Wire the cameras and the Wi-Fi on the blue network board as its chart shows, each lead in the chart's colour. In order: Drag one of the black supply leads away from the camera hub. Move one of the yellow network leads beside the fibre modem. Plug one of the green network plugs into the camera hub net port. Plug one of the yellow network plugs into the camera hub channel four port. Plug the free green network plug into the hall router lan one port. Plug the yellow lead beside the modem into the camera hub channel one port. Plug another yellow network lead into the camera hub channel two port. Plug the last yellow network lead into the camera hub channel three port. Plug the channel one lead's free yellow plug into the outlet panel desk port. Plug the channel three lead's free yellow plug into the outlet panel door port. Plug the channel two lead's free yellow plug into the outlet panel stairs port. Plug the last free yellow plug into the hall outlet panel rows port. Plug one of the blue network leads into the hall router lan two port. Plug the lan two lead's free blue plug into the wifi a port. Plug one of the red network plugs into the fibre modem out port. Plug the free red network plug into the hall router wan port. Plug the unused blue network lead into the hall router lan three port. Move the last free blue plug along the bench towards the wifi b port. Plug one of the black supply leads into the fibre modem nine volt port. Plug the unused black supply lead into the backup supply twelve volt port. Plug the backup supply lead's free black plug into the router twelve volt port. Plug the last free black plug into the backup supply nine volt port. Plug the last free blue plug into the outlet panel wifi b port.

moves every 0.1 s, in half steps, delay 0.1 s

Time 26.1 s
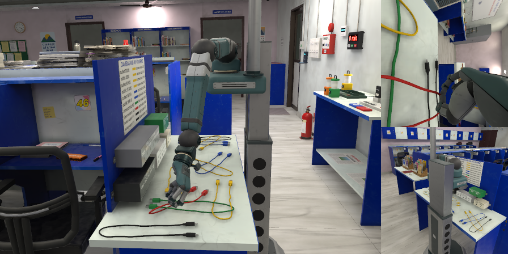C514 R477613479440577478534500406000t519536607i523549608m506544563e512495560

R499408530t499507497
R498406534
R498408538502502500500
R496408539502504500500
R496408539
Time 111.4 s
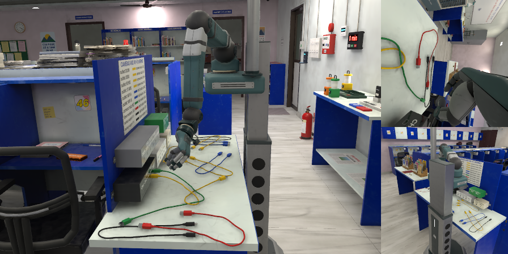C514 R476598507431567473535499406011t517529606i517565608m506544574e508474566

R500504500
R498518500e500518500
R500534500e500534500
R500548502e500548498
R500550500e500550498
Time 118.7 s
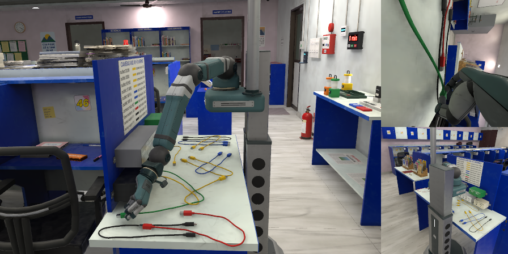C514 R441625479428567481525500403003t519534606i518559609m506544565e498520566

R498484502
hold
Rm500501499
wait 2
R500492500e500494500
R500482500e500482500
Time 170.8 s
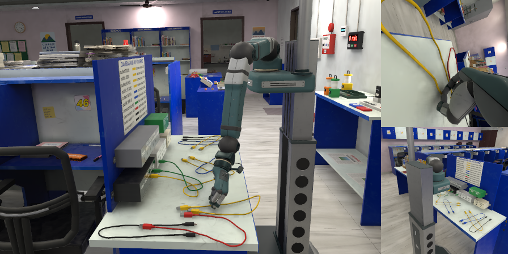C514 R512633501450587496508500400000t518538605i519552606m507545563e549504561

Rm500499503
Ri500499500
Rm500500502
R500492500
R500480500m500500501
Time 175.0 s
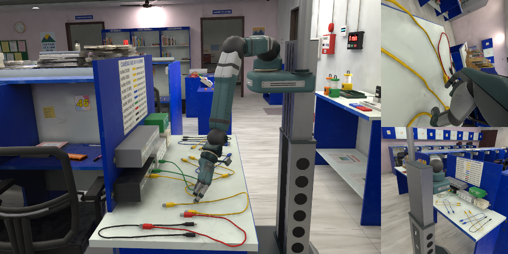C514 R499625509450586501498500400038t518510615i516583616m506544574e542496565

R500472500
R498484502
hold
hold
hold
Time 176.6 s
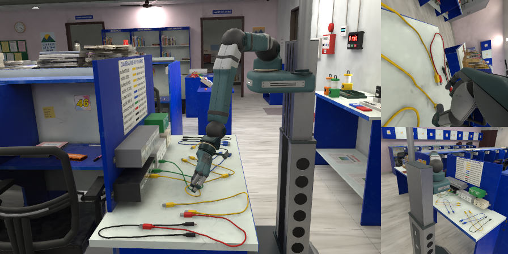C514 R495618508446584500500499400024t516520608i516573608m506544574e542492566

R421506481498488530500t500501499i500498499m501500499
R425528481500488532500i500498500m501500500
R445536488500492526500t501502499
R467530492499494518500i500499500
R486518497t501503499i501497499m500500499
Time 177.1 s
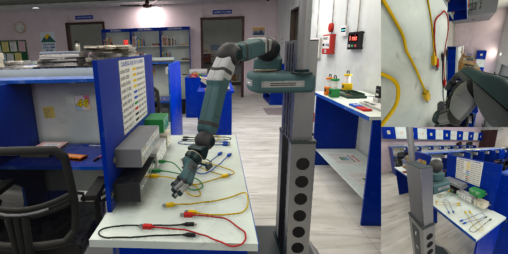C514 R477622503427568493509500400020t517522606i517571608m507544574e537507569

Rt500501500i500499500m499500500
Rt500502499i500497499m500500499
Rt500500501i500501501m500500501
hold
R500500500
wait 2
R498510504t500501500i500499500
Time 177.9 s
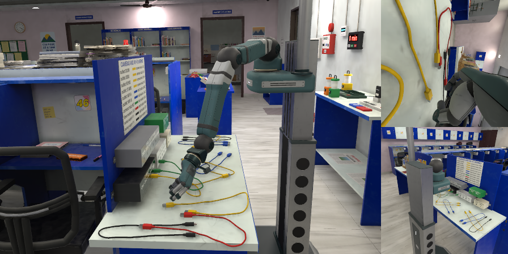C514 R476623503426567493510500400018t517524607i517570608m506544574e537509569

R498522506t500503499i500497499m500500499
R498534506t500501500i500499500m499500500
R498538502t500502499i500498499m500500499
R498536500t500499500i499500500m500500501
R500528500t500501499i500498499m500500499
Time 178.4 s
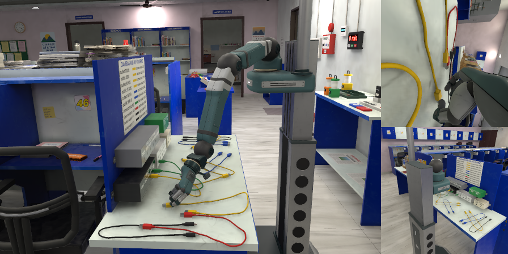C514 R475631504426567493509500400014t517526606i517568607m506543574e538517570

Rt500503499i500496499m500500497
R502504500t501505499i501494498
Rt500499501i500501501m500500501
Rt500498501
Rt500502501i500497501
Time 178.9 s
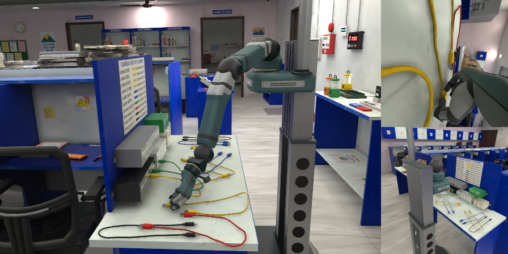C514 R476633504426567493509500400012t517528606i518566607m506543573e538519571

Ri500496500m500500501
Rt500504500i500495500
Rt500504500i500495500
hold
Ri500495500
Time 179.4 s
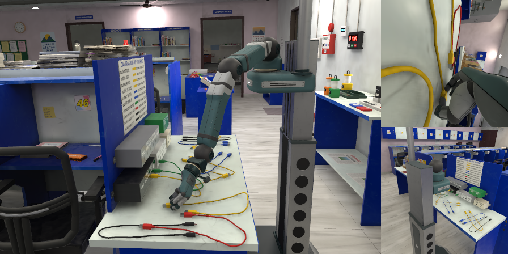C514 R476633504426567493509500400004t517532607i518560608m506543574e538519571

Rt501500498i501497498
Rt501507496i502492495m500500498
Rt502514492i503487491m500500497
Rt502515492i503486491m500500497
Rt502516492i503484491m500500497
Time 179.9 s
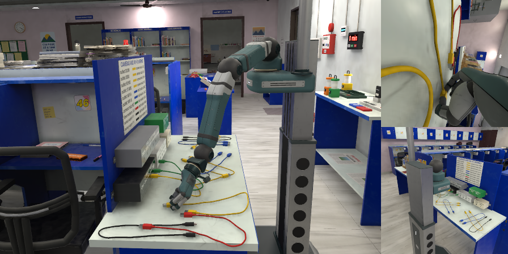C514 R476633504426567493509500400003t518533606i519559608m506543571e538519571

Rt501516492m500500497
R500498500m500500497
R500490500i504484490m500500497
R498478500
R498462502t501516491m500500497
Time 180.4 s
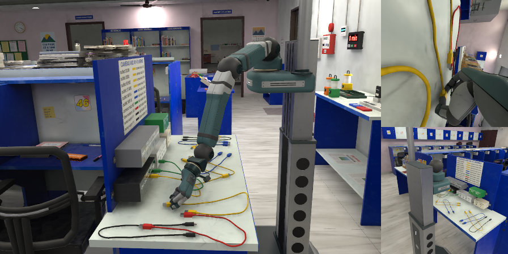C514 R476631503426567493509500400003t518533606i518559608m506543567e538517570

R500450502
R500456500
R498468500500500500500m500501498
R498484500
hold
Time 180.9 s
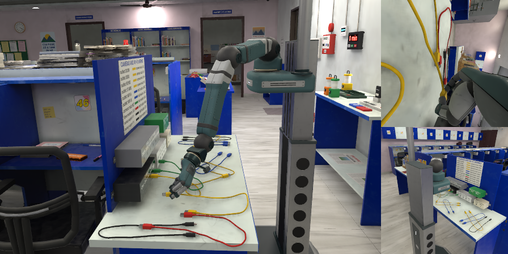C514 R476622504426567493509500400003t518533606i518559608m506544563e537507569

hold
hold
R490500505500502500500
R481500509
R471502514500504502500
R465502518500504502500
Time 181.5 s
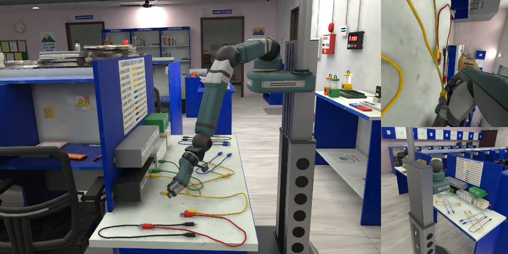C514 R472622505425566495508500400003t518533606i518559608m506544563e536508570

R461504521500506502500
R459504519500506502500
R461504519502504502500
R461500519502504504500
R469502514500504502500
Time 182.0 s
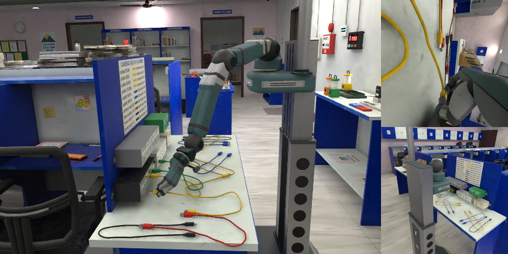C514 R463623509424565498503501400003t518533606i518559608m506544563e533511573

R476502508500504500500
R480500503
R482498501
R486498499
R490498499500502500500
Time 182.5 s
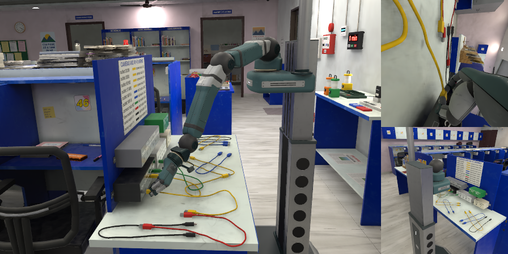C514 R457623511424565501501502400003t518533606i518559608m506544563e531514576

R492498497
R492500497i504483489m500501499
hold
hold
hold
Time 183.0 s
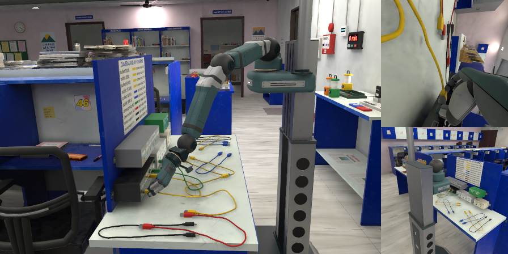C514 R456623511424565501500502400004t519533606i518559608m506545562e531515576

Rt500517490i504482487
R496498498t500518490i504481487
R494498496i504480486
R492498497t500519489
R488498497
R484498497
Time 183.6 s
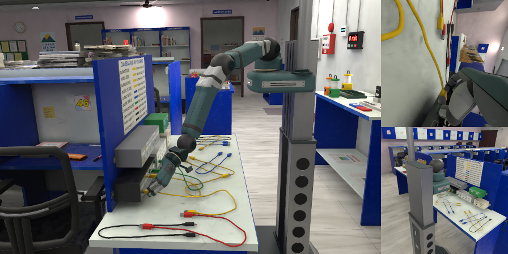C514 R456623511424565501500502400004t519533606i519559608m506545562e531515576

R482498497
R482498497498502500500
R480498497
R482498497
R484498497
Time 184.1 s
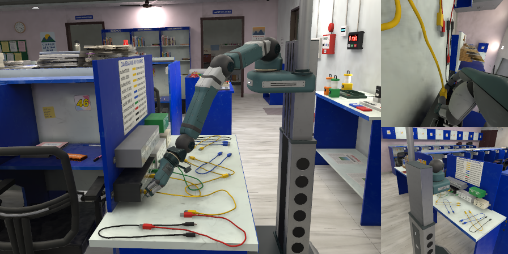C514 R454623511424565502499502400004t519533606i519559608m506545562e530517577

R488500497500500500500
hold
hold
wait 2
R494500496
R498500498
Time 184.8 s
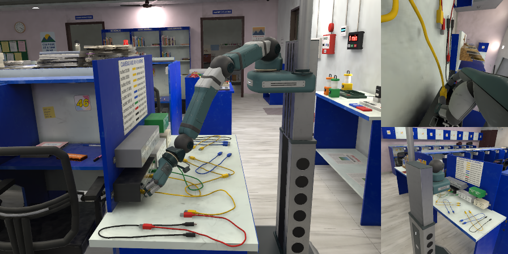C514 R453623511424565502499502400004t519533606i519559608m506545562e530517577

R502500498
R504500498
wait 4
R504500498500498500500
hold
R502500500
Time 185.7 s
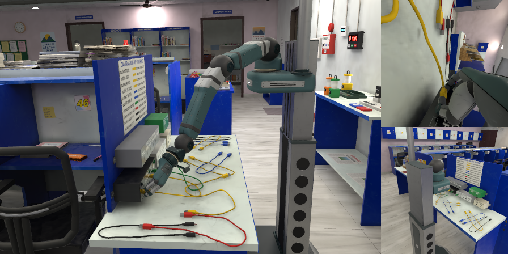C514 R453623511424565501499501400004t518533607i519558608m506545562e530517577

hold
Rt500515492i502485490
Rt500505497i501494497
Rt500499500i500501500
R502500498t500496501i499503500
Rt500494501i499505500
R500500500500500500500t500495499i499507499m500499505
Rt499498499i499505500m500498507
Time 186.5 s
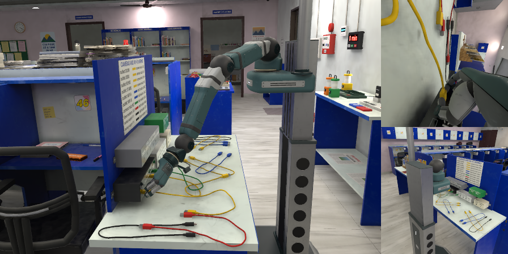C514 R453623510424565501500501400010t518528608i519562608m506545562e531517577

Rt499501499i499502500m500499508
R500498500m500500506
R506492500m500500505
R514482499500498500500
R526470498500496500500
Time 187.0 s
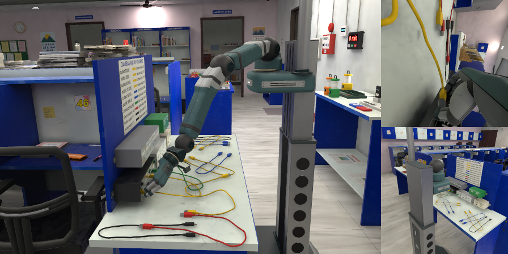C514 R454622510424565501500501400011t517528607i518565608m506544573e531514576

R538462497500496500500m500500501
R548462497500494500500
R548466497500494500500
R538474497500494500500
R526482498
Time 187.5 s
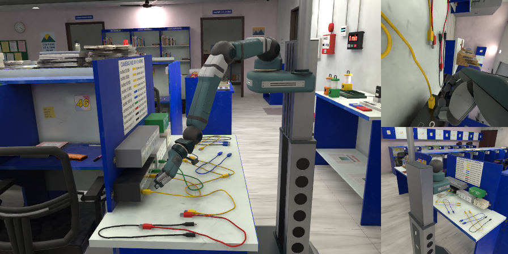C514 R465613509424565497504501400011t517529607i518565608m506543574e533500573

R512492499
hold
hold
R505498518t499495500i499505499
R511494541500504500500
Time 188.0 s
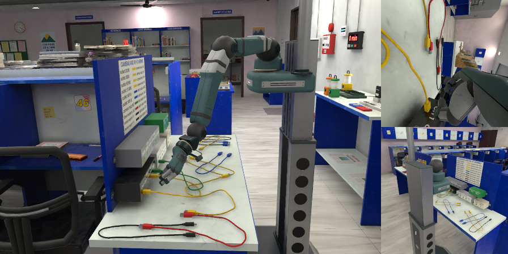C514 R467612509424565497505501400011t517528607i518566608m506543574e533497572

R517488575500508498500t500496500
R523482603500510498500i500501500
R528480622500514498500
R529482632500516496500
R529486636500518496500
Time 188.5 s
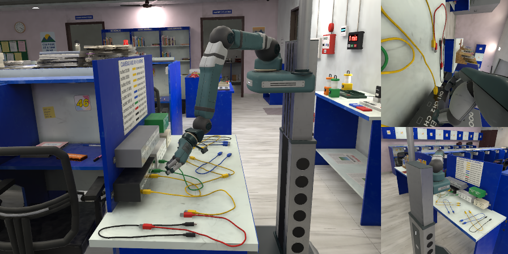C514 R473608529425566502499501400018t517524606i517570607m506543574e530487577

R529488638500518498500
R527492639500520498500
R527496641500522498500
R527504641500522498500
R529510640500524498500
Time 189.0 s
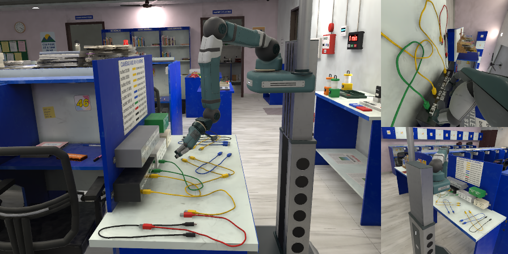C514 R482606567428568514480500402018t517524606i517570607m506543574e522479590

R529518640500526498500
R529524638500528498500
R527536635500530498500
R529546630500530498500
R526554621500530498500
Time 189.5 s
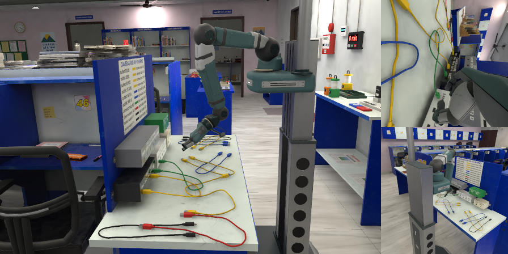C514 R490612601435570530458500409018t517524606i517570607m506543574e511489606

R523556609500528498500
R518546583500522500500
R512530555500516500500
R506516528
hold
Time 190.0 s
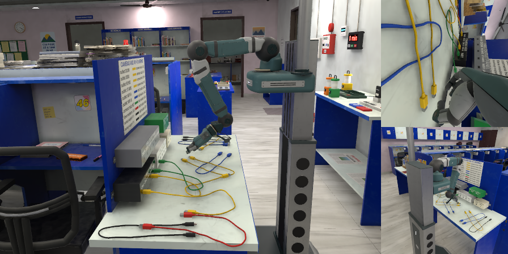C514 R496623623443571542441500420018t517524606i517570607m506543574e507502620

hold
hold
hold
R503508510500502500500t500502500i500499500
R505520516500506500500t500507498i501494498m500500498
R505532516t500503499i500498499m500500499
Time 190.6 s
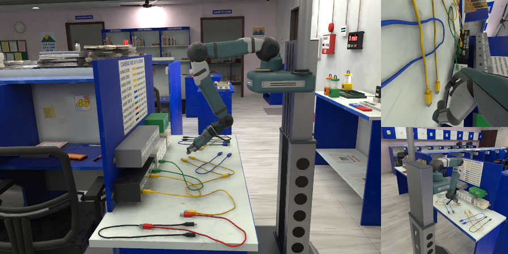C514 R496625625444570543439500421015t517526606i517568607m506543574e507504621

R505540510t501507498i501493498m500500498
R502538504t500499501i500499501m500500501
R502528500t500503499i500495499m500500499
R500516500t500497501i500503502m500500502
hold
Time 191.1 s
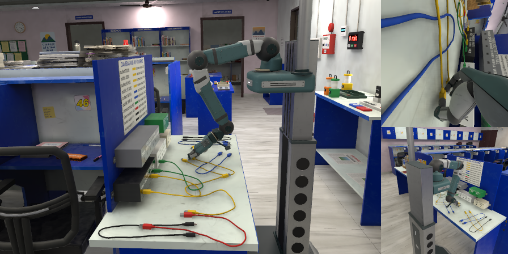C514 R496633626444570544438500421008t517530605i518563606m506543573e507512622

Ri499503501
hold
Rt500504500i500495500
hold
hold
Rt500503500i501495500
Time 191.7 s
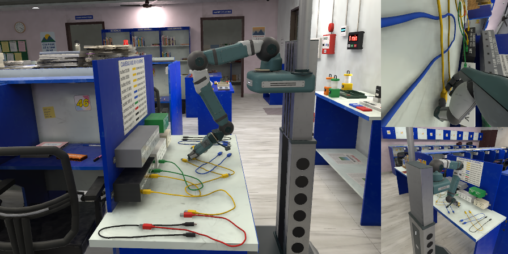C514 R496633626444570544438500421007t518531606i518562608m506543574e507512622

Ri501495500
Ri501495500
Rt500501499i500498499m500500499
Rt501508496i501492495m500500497
Rt502514492i503487491
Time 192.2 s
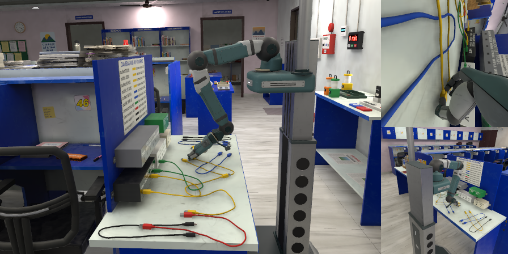C514 R496633626444570544438500421004t517532606i518559608m506543574e507512622

Rm500500497
Rt501509495i502492495m500500497
Rt501505497i501495497m500500497
R500498500m500500497
R500490500m500500497
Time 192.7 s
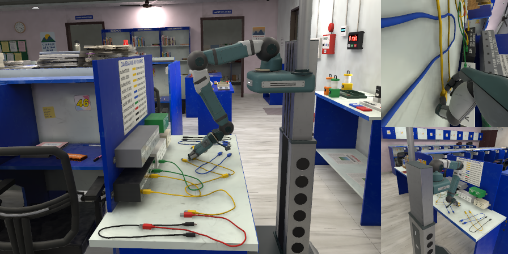C514 R496633626444570544438500421003t518533606i519559607m506544569e507512622

R500478500i501494497m500500497
R500462500
R500452500m500500497
R500456500
R500468500
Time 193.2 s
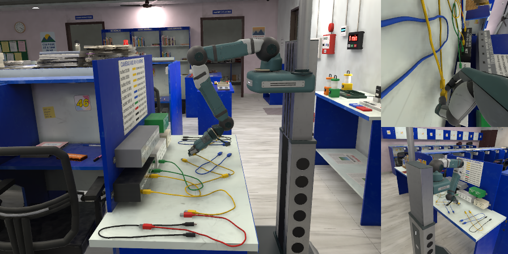C514 R497625626444571544438500421003t518533606i518559607m507544565e506503622

R500484502m500501499
hold
hold
hold
R497486492500498500500
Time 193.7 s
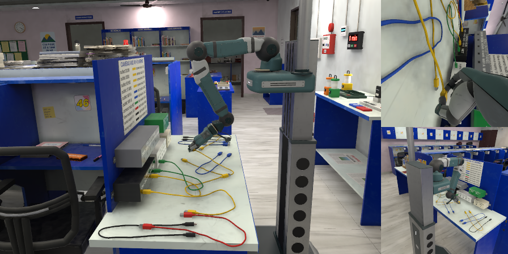C514 R497622626444570544438500421004t518533606i518559607m507544563e506501622

R495472480500494500500
R491462454500486500500
R487462427502478500500
R481472399502470502500
R478482381502468502500
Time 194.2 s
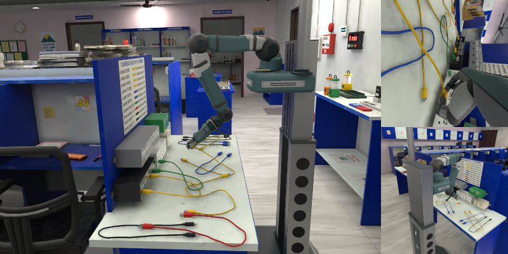C514 R493614612438570536451501413004t518533606i518559607m507545563e510491611

R477490371502468500500t500506497
R477490369502468500500t500507496i502492496
R479490369502470502500t500509495i502490495
R479492367500472500500t501511494i502489494
R479492365500474500500t501512493i502487493
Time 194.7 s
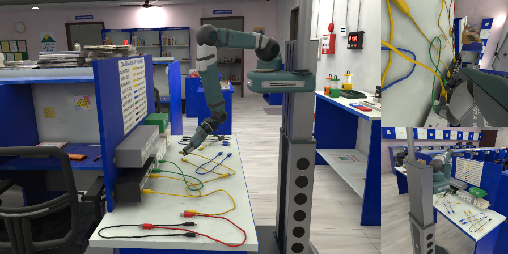C514 R487612582430568521474502404004t518533606i519559607m507545563e517485595

R479492367500476500500t501514492i502486492
R479490367500478502500
R479490367502478502500t502516491i501484491
R481490369502480500500
R481490369500482500500
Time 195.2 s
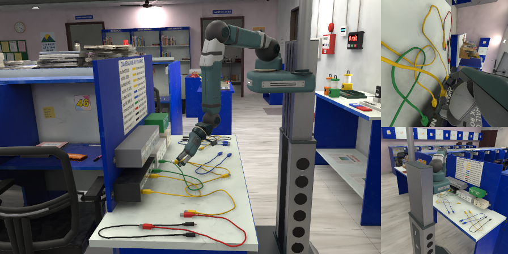C514 R481610548426567508493504400003t517534606i520559608m507545563e527483582

R482496373500484502500
R484508383500484502500
R486534405500488502500
R488556433500492500500
R484566463500498500500
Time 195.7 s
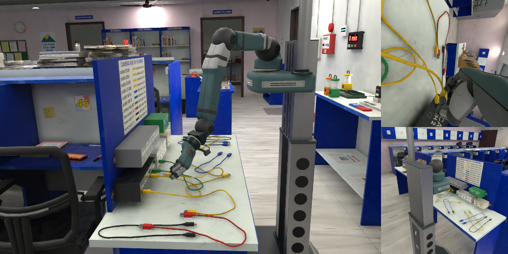C514 R475615518425566499506505400003t517533607i518559608m507545563e533494573

R475560484
R474538498500502502500
R480518501500502500500
R490504503t502515491i503485491m500501499
R496500500t501512494i502487493
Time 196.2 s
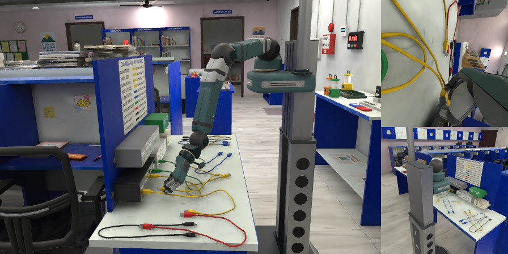C514 R469624516425566500505506400003t517533607i518559608m507545563e532505573

Rt501508496i502490495
hold
hold
R494500506498502500500
R487500511498504500500
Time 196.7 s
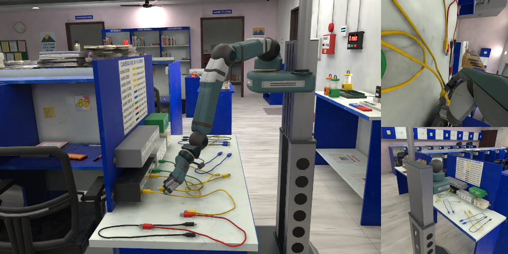C514 R469624516425566500505506400004t517533607i519558608m506545562e532505573

R477500518498506498500
R471500522496510498500
R469500522496510498500
R469498520496508498500
R475498514498506498500
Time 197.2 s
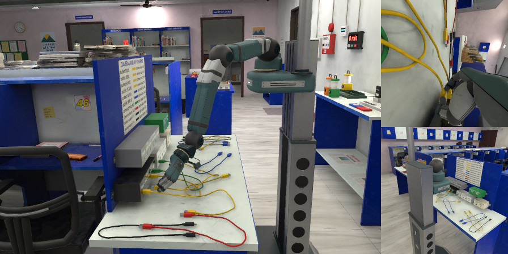C514 R462624521426567504497502400004t517533607i519558608m506545562e529507577

R481498509498504498500
R484498503
R486498501500502500500
R488500503500502500500
R488500503
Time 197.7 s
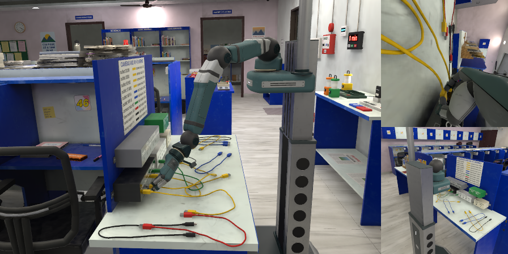C514 R458624522427568505495502400004t517533607i519558608m506545562e528508578

R490498503
R492498503t501510495i502489494
R494500502t501512494i502488493
Rt501514493i502486492
Rt500515492i501485491
